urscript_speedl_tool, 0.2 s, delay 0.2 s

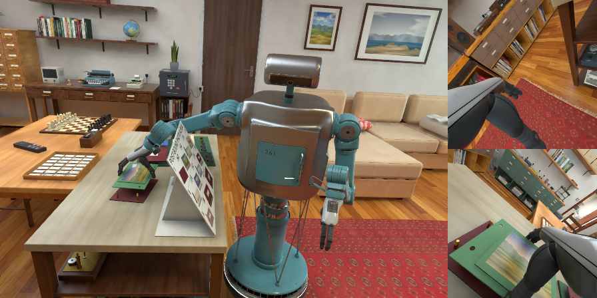R -327 539 1047, 1 100 0, -100 1 5, 96, tips 15 -22 117, 21 117 116, 4 115 121. L 398 629 841, 4 99 16, 26 -17 95, 96, tips 15 12 123, 21 -106 124, 4 -106 125. Base. Camera 1388, 2 36 93, 100 -6 0

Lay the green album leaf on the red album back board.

speedl(in_tool([0.022, 0.002, 0.015, 0.00, 0.00, 0.00]), a=5) # right
rq_move(0) # right
set_thumb([0.000, 0.000, 0.000]) # right
set_index([0.000, 0.000, 0.000]) # right
set_middle([0.000, 0.000, 0.000]) # right
speedl(in_tool([0.000, 0.000, 0.000, 0.00, 0.00, 0.00]), a=5) # left
rq_move(0) # left
set_thumb([0.000, 0.000, 0.000]) # left
set_index([0.000, 0.000, 0.000]) # left
set_middle([0.000, 0.000, 0.000]) # left
set_base([0.000, 0.000, 0.00])
